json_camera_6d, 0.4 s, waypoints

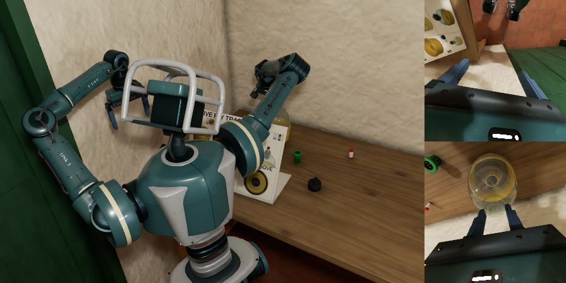R 276 -167 1729, 32 60 73, -75 -31 59, 43. L -272 -76 1319, 11 82 56, -80 40 -44, 110. Base. Camera 1071, -11 -82 -56
{"right": {"position": [0.276, -0.167, 1.729], "rotation": [-0.576, 0.739, -0.351, -0.751, -0.307, 0.585], "gripper": 0.043}, "left": {"position": [-0.272, -0.076, 1.319], "rotation": [0.585, 0.404, -0.703, -0.804, 0.404, -0.436], "gripper": 0.110}, "base": [0.000, 0.000, 0.000]}

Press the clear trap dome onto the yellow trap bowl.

{"right": {"position": [0.305, -0.141, 1.721], "rotation": [-0.580, 0.738, -0.345, -0.743, -0.306, 0.595], "gripper": 0.059}, "left": {"position": [-0.272, -0.076, 1.319], "rotation": [0.585, 0.405, -0.703, -0.804, 0.404, -0.436], "gripper": 0.110}, "base": [0.000, 0.000, 0.001]}
